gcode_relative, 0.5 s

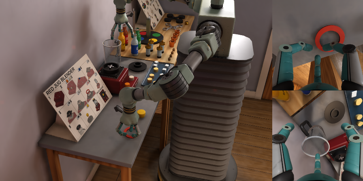R 605 -258 230, 0 0 -100, -42 91 0, 138, tips 0 -77 147, 67 39 147, -67 39 147. L 365 461 24, 0 0 -100, 0 -100 0, 30, tips 0 23 133, 20 -12 133, -20 -12 133. Base. Camera 57 1598 1084, 20 -81 -56, -97 -23 0

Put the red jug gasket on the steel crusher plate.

T1 G91 G1 X0.0 Y0.0 Z0.0 A0.0 B0.0 C0.0 S138.0
T2 G91 G1 X-0.2 Y0.1 Z-16.4 A0.0 B0.0 C0.0 S31.0
